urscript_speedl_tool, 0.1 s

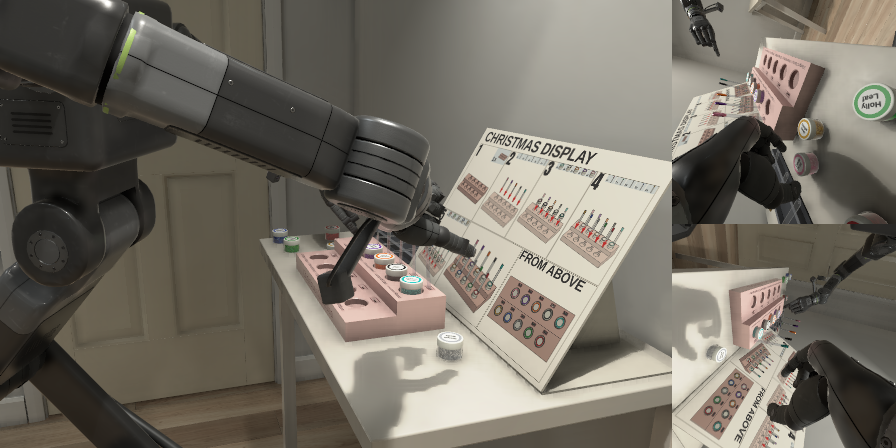R 126 189 613, 77 50 40, -47 0 88, 25, tips 15 19 125, 15 75 126, 6 43 74, -10 40 66, -21 39 59. L 36 316 1127, 52 85 6, -11 0 99, 28, tips 15 -17 124, 15 -77 126, 7 -43 74, -10 -40 66, -21 -39 59. Base. Camera 367, 0 26 96, 100 0 0

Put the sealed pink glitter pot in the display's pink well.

speedl(in_tool([0.000, 0.000, 0.000, 0.00, 0.00, 0.00]), a=5) # right
rq_move(187) # right
set_thumb([0.000, 0.000, 0.000]) # right
set_index([0.000, 0.000, 0.000]) # right
set_middle([0.000, 0.000, 0.000]) # right
set_ring([0.000, 0.000, 0.000]) # right
set_little([0.000, 0.000, 0.000]) # right
speedl(in_tool([0.012, -0.005, 0.020, 0.00, 0.00, 0.00]), a=5) # left
rq_move(180) # left
set_thumb([0.000, 0.000, 0.000]) # left
set_index([0.000, 0.000, 0.000]) # left
set_middle([0.000, 0.000, 0.000]) # left
set_ring([0.000, 0.000, 0.000]) # left
set_little([0.000, 0.000, 0.000]) # left
set_base([0.000, 0.000, 0.00])
